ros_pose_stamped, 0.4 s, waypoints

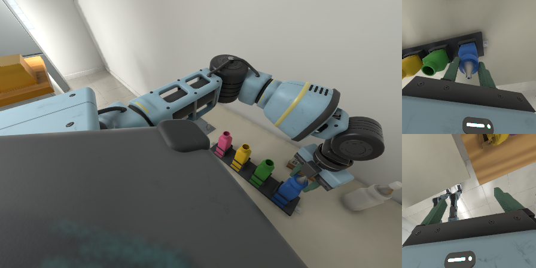R 352 -363 251, 0 -1 -100, 0 -100 1, 110. L 502 60 145, 0 1 -100, -23 -97 -1, 42. Base. Head 58 47. Camera 132 68 561, 36 59 -73, 85 -52 0
right_pose: {position: {x: 0.3518, y: -0.3630, z: 0.2513}, orientation: {x: 1.000, y: 0.000, z: 0.002, w: 0.003}}
right_gripper: {position: 0.1100}
left_pose: {position: {x: 0.5022, y: 0.0597, z: 0.1453}, orientation: {x: -0.993, y: 0.117, z: -0.001, w: 0.004}}
left_gripper: {position: 0.0421}
base: {forward: 0.0000, left: 0.0000, turn_left: 0.000}
head: {pan: 1.020, tilt: 0.812}

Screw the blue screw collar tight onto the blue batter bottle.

right_pose: {position: {x: 0.3522, y: -0.3630, z: 0.2511}, orientation: {x: 1.000, y: 0.000, z: 0.001, w: 0.003}}
left_pose: {position: {x: 0.5013, y: 0.0605, z: 0.1421}, orientation: {x: -0.914, y: 0.406, z: 0.000, w: 0.003}}
left_gripper: {position: 0.0333}
base: {forward: 0.0001, left: 0.0000, turn_left: 0.000}
